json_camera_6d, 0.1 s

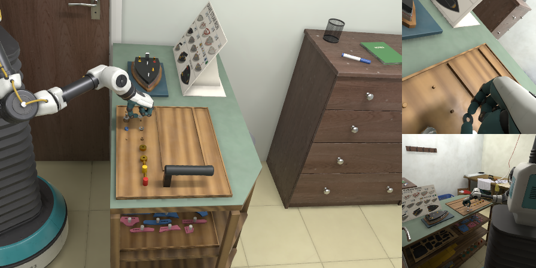R -227 -61 1562, -13 78 61, 87 -21 46, 5, tips 18 32 107, 18 60 108, 6 43 68, -10 41 61, -22 40 55. Base. Camera 979, 13 -78 -61
{"arm": {"position": [-0.227, -0.061, 1.562], "rotation": [-0.483, -0.586, 0.650, 0.866, -0.208, 0.456], "gripper": 0.005, "thumb": [0.018, 0.032, 0.107], "index": [0.018, 0.060, 0.108], "middle": [0.006, 0.043, 0.068], "ring": [-0.010, 0.041, 0.061], "little": [-0.022, 0.040, 0.055]}, "base": [0.000, 0.000, 0.000]}

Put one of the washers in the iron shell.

{"arm": {"position": [-0.222, -0.092, 1.538], "rotation": [-0.484, -0.587, 0.649, 0.865, -0.208, 0.456], "gripper": 0.002, "thumb": [0.018, 0.033, 0.106], "index": [0.018, 0.057, 0.107], "middle": [0.006, 0.043, 0.068], "ring": [-0.010, 0.041, 0.061], "little": [-0.021, 0.040, 0.055]}, "base": [0.000, 0.000, 0.000]}
